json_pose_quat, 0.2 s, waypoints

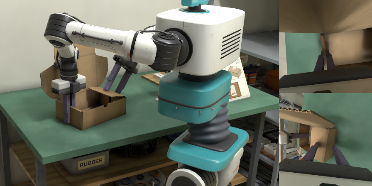R 455 -98 79, 11 60 -79, -15 -77 -62, 60. L 494 130 23, 1 1 -100, -19 -98 -1, 9. Base. Camera -509 1312 707, 48 -81 -35, -85 -52 4
{"right": {"position": [0.455, -0.098, 0.079], "rotation": [0.324, -0.942, 0.088, -0.030], "gripper": 0.060}, "left": {"position": [0.494, 0.130, 0.023], "rotation": [0.003, -0.996, 0.094, -0.003], "gripper": 0.009}, "base": [0.000, 0.000, 0.000]}

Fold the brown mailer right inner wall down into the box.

{"right": {"position": [0.454, -0.085, 0.069], "rotation": [0.249, -0.964, 0.087, -0.019], "gripper": 0.061}, "left": {"position": [0.493, 0.127, 0.019], "rotation": [-0.001, -0.996, 0.092, 0.002], "gripper": 0.000}}
